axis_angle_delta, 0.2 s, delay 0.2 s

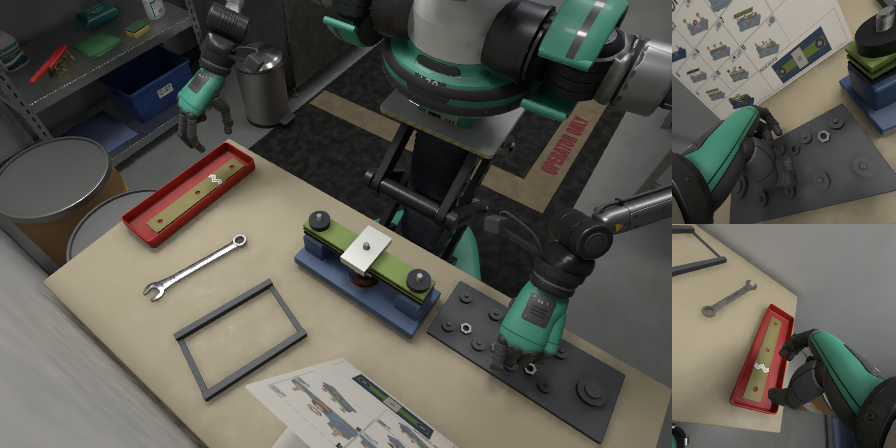R 402 -338 953, -1 1 -100, 98 -20 -1, 54, tips 15 12 125, 24 81 125, 7 81 125, -10 40 66, -22 39 60. L 426 330 876, -1 0 -100, -100 -10 1, 23, tips 16 -20 106, 17 -72 108, 6 -44 74, -10 -40 66, -21 -39 60. Base. Camera 772 282 1542, -46 -38 -80, -60 80 -3

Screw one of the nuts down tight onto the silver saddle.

right position: 0.0 0.0 0.0; gripper: 5.4; thumb: 0.0 0.1 0.0; index: 0.0 0.0 0.0; middle: 0.0 0.0 0.0; ring: 0.0 0.0 -0.1; little: 0.0 0.0 0.0
left position: 0.0 0.0 -0.8; rotation: 0.30 -0.90 -0.33 0.1; gripper: 1.5; thumb: 0.1 -0.7 -0.1; index: 0.1 0.7 -0.2; middle: 0.0 0.0 0.0; ring: 0.0 -0.1 -0.1; little: 0.0 -0.1 -0.1
base: 0.0 0.0 0.0
